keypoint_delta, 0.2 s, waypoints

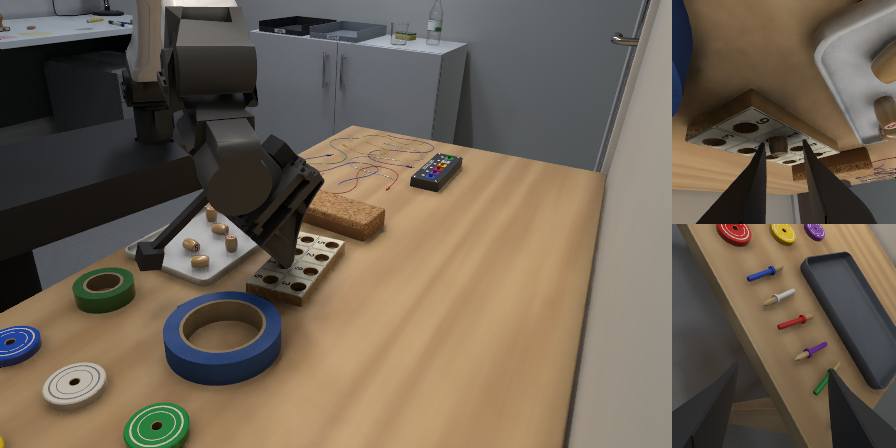R -515 270 168, 78 63 2, 36 -43 -83, 75. L -56 318 538, 49 77 41, -61 -3 79, 31. Camera 347, 2 46 89, 100 -4 0

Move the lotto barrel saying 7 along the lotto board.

L499498498
